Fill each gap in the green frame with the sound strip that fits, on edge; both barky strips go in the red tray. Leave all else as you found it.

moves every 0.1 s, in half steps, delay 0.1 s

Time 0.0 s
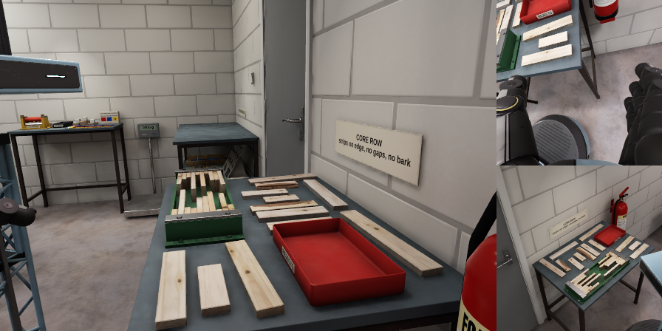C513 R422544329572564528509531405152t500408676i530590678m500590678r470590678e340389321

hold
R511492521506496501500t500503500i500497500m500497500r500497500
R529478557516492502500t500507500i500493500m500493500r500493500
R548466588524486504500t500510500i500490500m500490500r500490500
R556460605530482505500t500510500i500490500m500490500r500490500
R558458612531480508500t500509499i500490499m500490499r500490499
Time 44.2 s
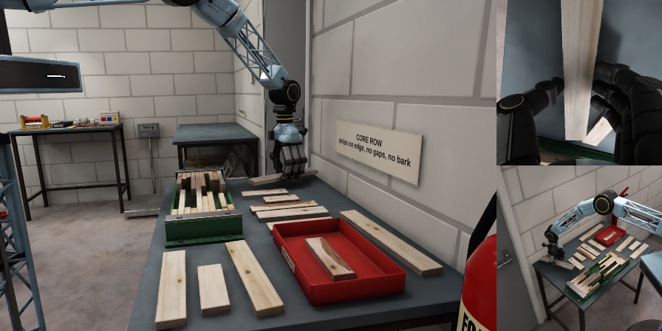C513 R528570534500600499546499411041t500466676i530530678m500530678r470530678e454430481

R491506510500540500500
R497516503500528500500
R498524501500512500500
R500526500500502500500e507526498
R500524500
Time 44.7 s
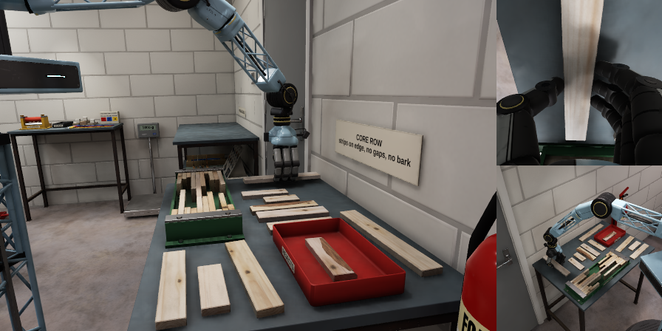C513 R526574536500600499517499402041t500466676i530530678m500530678r470530678e452432486

R500516498
hold
hold
R500504500500502500500t500504499i500498499m500498499r500498499
R498502500498502500500t500499500i500499500m500499500r500499500
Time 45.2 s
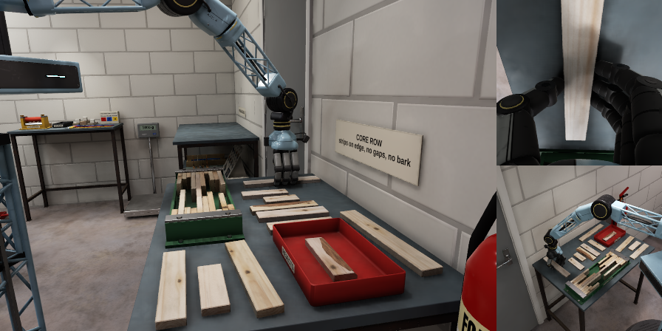C513 R526577536500600499517499402041t500466676i530530678m500530678r470530678e453435485

R498500501488500499500i500501500m500501500r500501500
R499496504480498497500t500499500i500501500
R499498504484498498500t500499500i500501500m500501500r500501500
R498504500492500498500t500498500i500502500m500502500r500502500
Rt500496500i500503500m500504500r500504500
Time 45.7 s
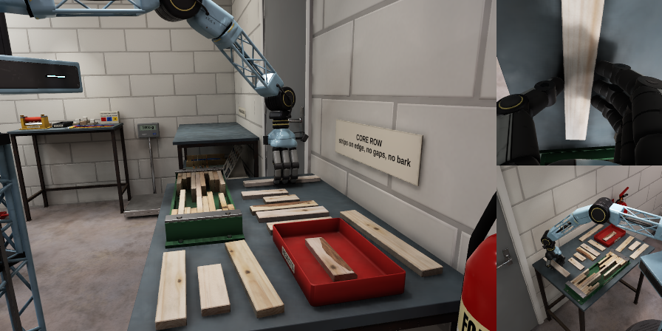C513 R526576537501600491517491402043t500465675i530531678m500531678r470532678e450436491

Rt500496500m500503500r500503500
Rt500496501
Rt500496501
Rt500499501i500498500m500498500r500498500
R499504504t500504501i500494500m500495500r500495500
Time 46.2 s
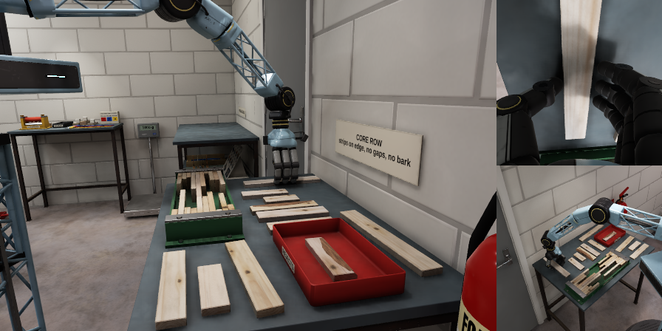C513 R526576536502600490517490402049t500463675i530534678m500535678r470535678e450436491

R498504508498498500500t500507501i500491500m500491500r500491500
Rt500510501i500489500m500490500r500489500
Rt500499500i500499499m500497500r500497500
R498506500500500500500t500502499i500498498m500499499r500499499
R498506500504500501500t500505498i500497498m500499499r500498499
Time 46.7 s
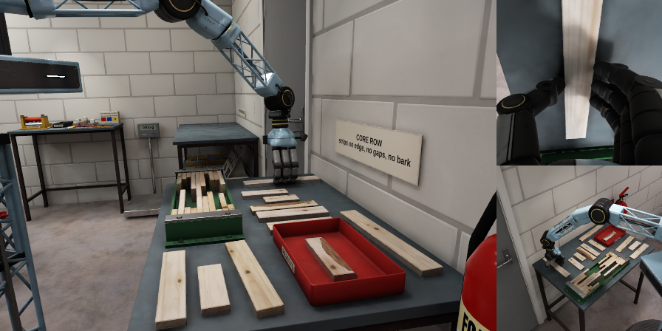C513 R526576537502599490518490402039t500466677i530529679m500529679r470529679e449437492

R499502496514500503500t500508498i500496499m500497499r500497499
R501498490523500506500
R502494486531500508500
R502494484535500507500
R502494484537500507500
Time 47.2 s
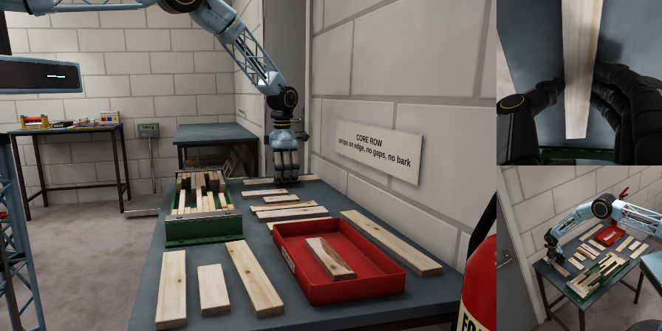C513 R526575536499600504518504402040t500466676i530529678m500529678r470530678e454432482

R502494484537500507500r500497499
R504494484535500507500
R503496486535500507500
R502498486537500507500t500508498i500496499m500496499r500496499
R502500484537500507500i500495499
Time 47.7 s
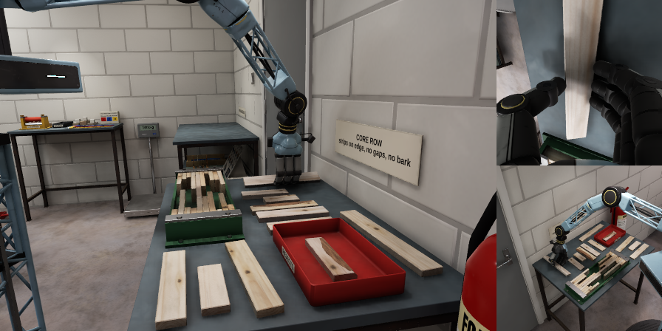C513 R527574533494594534517535408038t500468675i530528678m500529678r470529678e463432456

R504500484537500507500
R503502486537500507500t500506499i500497500
R502504486537500507500t500503500i500498500m500499500r500499500
R502506486535500507500
R502504492524500504500t500505499i500497500m500498500r500498500e499564438
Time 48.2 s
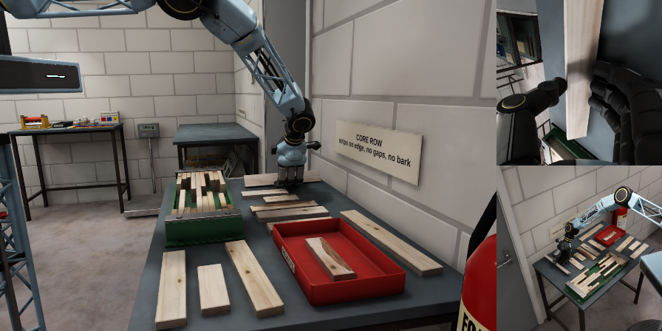C513 R527573530489578561514562423034t500470675i530526678m500527677r470527677e467446428

Rt500506499i500497500m500497500r500497500
Rt500507498i500497499
Ri500496499r500497500
R500502500500500500500t500505499
R500502498492500498500t500501500i500499500m500499500r500499500
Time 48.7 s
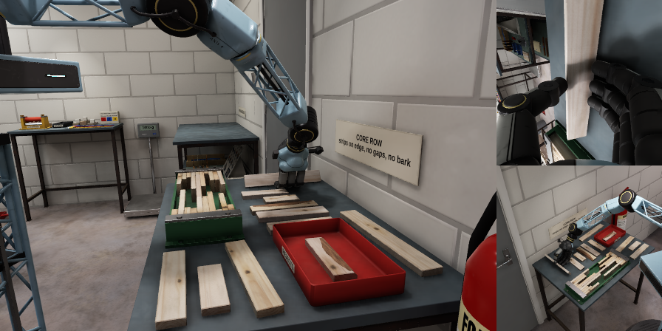C513 R528573529488571569513570430032t500470675i530525678m500526678r470526678e467454421

R499500496484498496500t500499500i500501500m500501500r500501500
R500498492478498497500
R501496488472500495500t500499500i500503500m500502500r500502500
R502492486468500494500m500502500r500502500
R502492484467500494500i500502500m500502500r500502500
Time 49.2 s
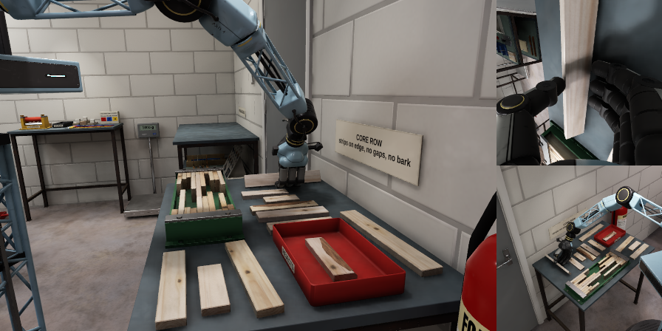C513 R528573527490580558515559421037t500466676i530526678m500526678r470526678e467444429

R502490484465500493500m500502500
R502488486465500493500
R500484492465498493500t500503499
R500482502467500494500t500503499
R495484519465500493500e471472604
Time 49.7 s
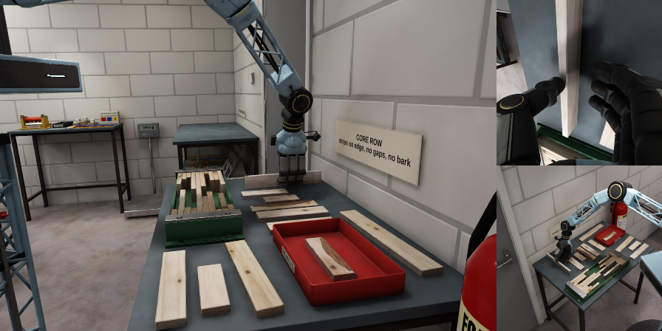C513 R528569523494594533517534407039t500466676i530528678m500529678r470528678e463427449

R491492537460500494500t500501500i500502500m500501500r500501500e461488620
R492508541456500493500m500502500r500502500
R493518535459498492500t500499501i500502500
R495514519473498493500
hold
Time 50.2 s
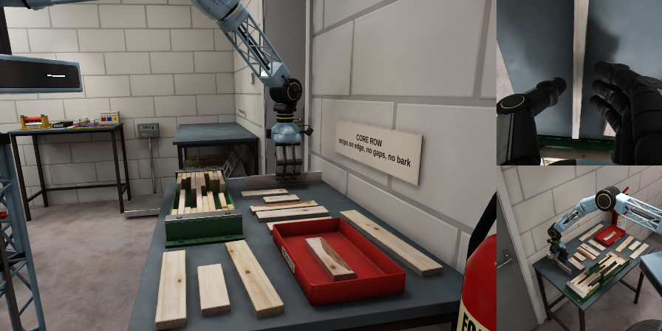C513 R527570530499600501518501402039t500468675i530530678m500530678r470530678e454427478

R501500496496500499500
hold
hold
Rt500502500i500498500m500498500r500499500
Rt500505500i500495500m500495500r500495500
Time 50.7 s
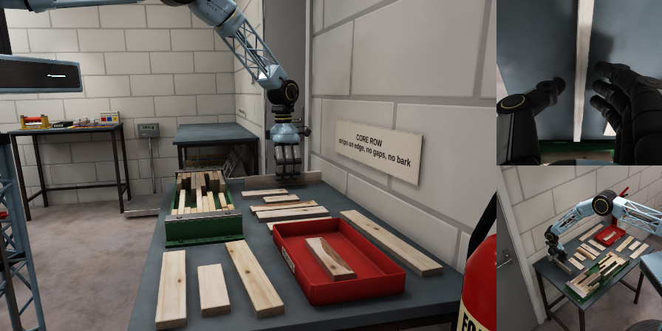C513 R527570531500600495518495402040t500467676i530530678m500531678r470530678e453428483

R500498500
Rt500505500i500495500m500495500r500495500
Rt500505500i500495500m500495500r500495500
Rt500505500i500495500m500495500r500495500
Rt500505500i500495500m500495500r500495500
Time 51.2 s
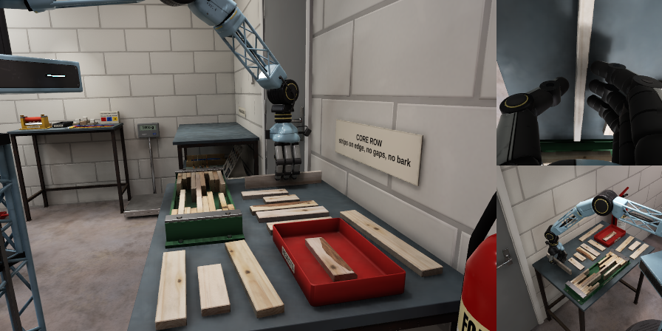C513 R527570531501600495518495402028t500473676i530524678m500524678r470524678e453428483

Rt500505500i500495500m500495500r500495500
Rt500505500i500495500m500495500r500495500
Rt500505500i500495500m500495500r500495500
Rt500505500i500495500m500495500r500495500
Rt500502500i500495500m500495500r500495500
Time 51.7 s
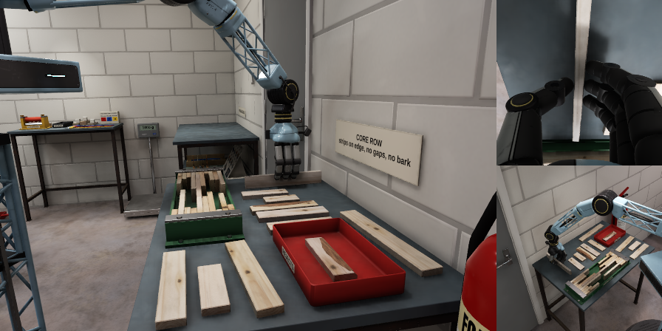C513 R527570531501600495518495402014t500480676i530517678m500517678r470517678e453428483

Rt500502499i500499499m500499499r500499499
Rt500508497i500497498m500497498r500497498
Rt500513494i500495497m500495497r500495497
Rt500514495i500494498m500494498r500494498
R500496500t500513495i500493498
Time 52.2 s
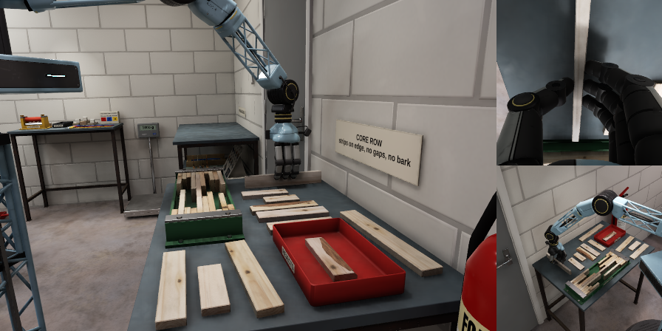C513 R527570531500600495518495402011t500481676i530515678m500515678r470515678e453428483

R500484500r500493498
R498466500m500493497
R497442497500498500500
R492422492500494500500
R479418476500482500500
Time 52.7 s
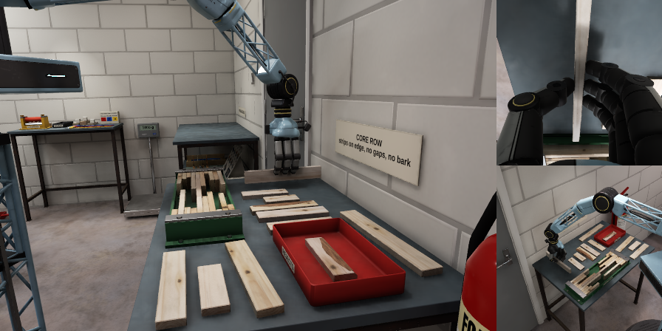C513 R527564531501600495519495402010t500482675i530516678m500516678r470516678e452423482

R463428460500470500500
R442454442500456500500e487408445
R428478428500444500500
R420494418500436500500
R418496415500434500500
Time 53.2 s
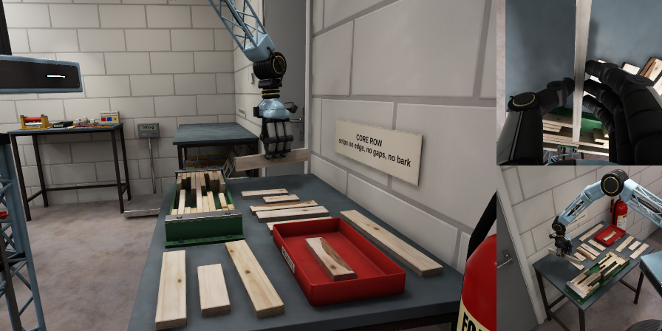C513 R515549519503600496549495413010t500482675i530515678m500516678r470516678e448399472

R416498417500434500500
R416498415500436500500e491448430
R418500415500436500500e492454428
R418500415501436502500e489458429
R418500415501436502500e488462433
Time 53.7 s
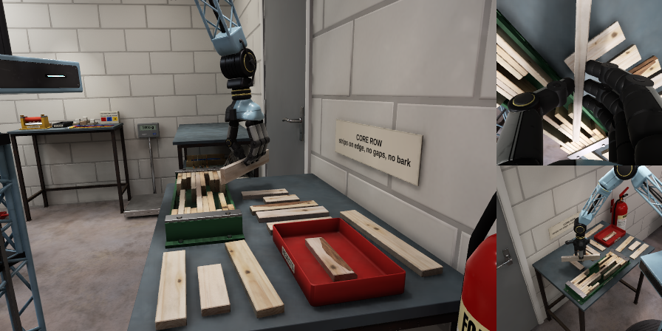C513 R493549497507600499589493456010t500482675i530515678m500516678r470516678e444382455

R422500418500436502500e489468437
R432506427500444500500e492478449
R445514441500454502500e500490461
R462520462500468502500
R479524478500480502500
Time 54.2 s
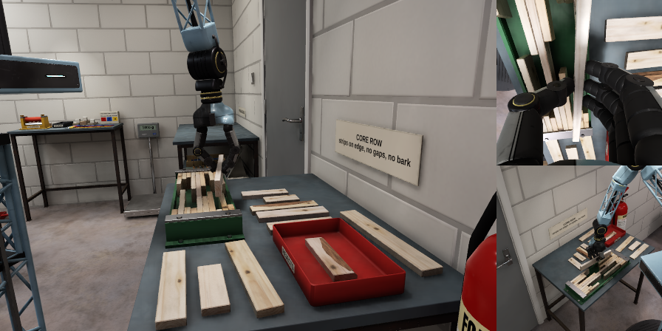C513 R473551477506600504599494511010t500482675i530515678m500516678r470515678e441375441

R492518492
hold
hold
hold
hold
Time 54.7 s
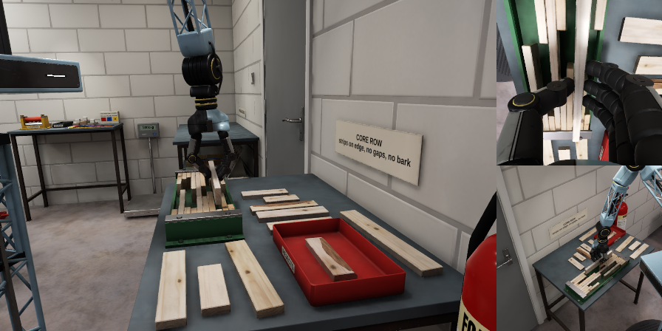C513 R471554475505600504598494517010t500482675i530515678m500516678r470515678e442376441

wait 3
R500506498
R500512498
R500514498
R500512498
R501510496
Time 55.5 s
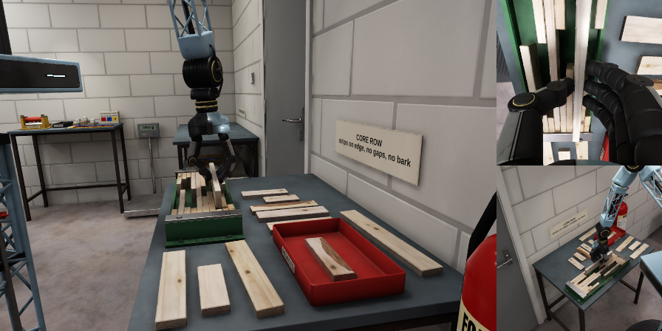C513 R472556475505600504598494517010t500482675i530515678m500516678r470516678e443378442

R501508496
R500508498498500500500
R500512502496500499500
R500518502
R499524504496500499500
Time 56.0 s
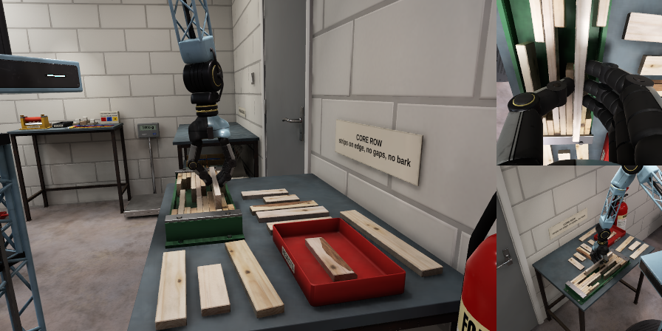C513 R472559474505600502598494517010t500482675i530515678m500516678r470515678e444380446

R500524500
R500520502
Rt500511496i500492497m500494498r500492497
Rt500512496i500493498r500493498
hold
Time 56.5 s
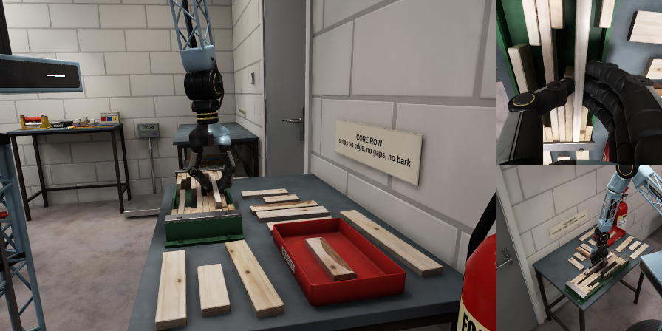C513 R472564475505600501598495517010t500482675i530516678m500516678r470516678e445384451

hold
R500504500t500506498i500496499m500496499r500496499
Rt500499500i500499500m500499500r500499500
Ri500500499m500501500r500500499
R498502500t500499500i500501500r500501500
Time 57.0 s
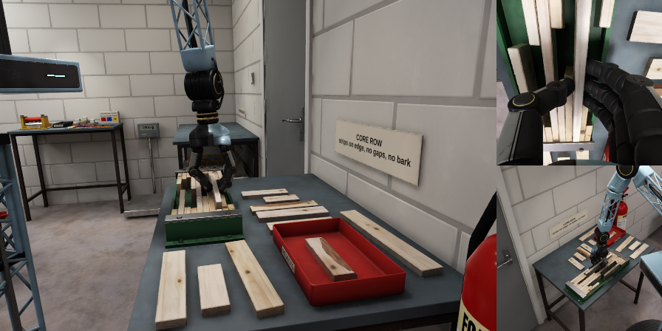C513 R472564475505600501598495517011t500482675i530516679m500517678r470516679e445384451

R498490500t500499500m500501499
R500474500t500498500i500501499m500501499r500501499
R500458500t500494500i500505499m500505499r500505499
R499454498t500491500i500509499m500508500r500509499
R498470500t500488500i500512500m500511500r500511500
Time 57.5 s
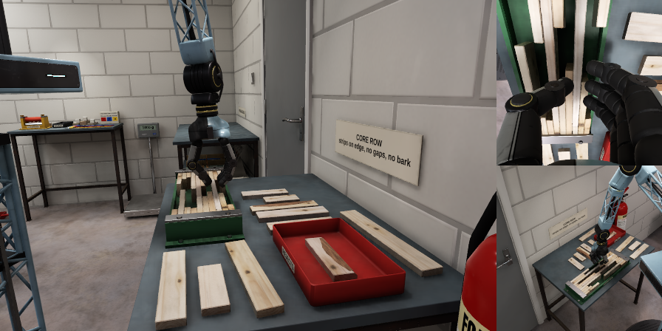C513 R472558475506600501598494517018t500478675i530520678m500520677r470520678e443380449

Rt500487501i500512501m500512501r500512501
R500500500t500488501i500511501m500511501r500511501
Rt500492500i500507500r500508500
Rt500496500m500504500
R502500500500498500500
